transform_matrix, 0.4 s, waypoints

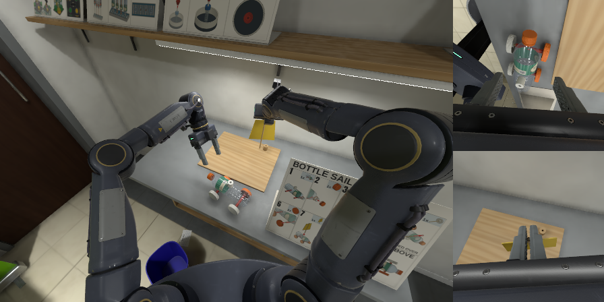R 622 -248 271, 68 -17 -71, -24 -97 0, 4. L 519 -8 169, -43 -26 -87, 74 -65 -17, 76. Base. Camera 54 -11 679, 69 -9 -72, -12 -99 0
right matrix: 0.693 -0.238 0.680 0.622 -0.169 -0.971 -0.168 -0.248 0.701 0.001 -0.713 0.271; gripper: 0.004
left matrix: 0.521 0.737 -0.431 0.519 0.713 -0.653 -0.256 -0.008 -0.470 -0.174 -0.865 0.169; gripper: 0.076
base: 0.000 0.000 0.000

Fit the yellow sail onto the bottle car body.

right matrix: 0.701 0.201 0.685 0.540 0.146 -0.980 0.138 -0.171 0.698 0.003 -0.716 0.289; gripper: 0.000
left matrix: 0.521 0.737 -0.431 0.519 0.713 -0.653 -0.255 -0.008 -0.469 -0.174 -0.866 0.169
